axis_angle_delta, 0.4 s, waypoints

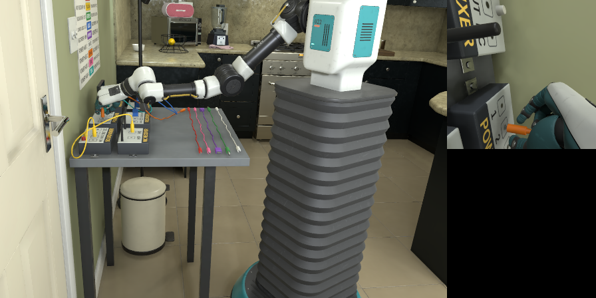R 597 -562 918, 5 -68 -73, 99 -3 10, 9, tips 14 30 125, 15 64 126, 7 43 69, -10 40 61, -21 39 55. Base. Camera 1085 909 1338, -55 -76 -34, -82 57 6

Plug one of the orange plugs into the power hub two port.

position: 0.0 0.0 0.7; gripper: 0.7; thumb: 0.0 0.1 0.0; index: 0.0 -0.1 0.0; middle: 0.0 0.0 0.5; ring: 0.0 0.0 0.2; little: 0.0 0.0 0.4
base: 0.0 0.0 0.0
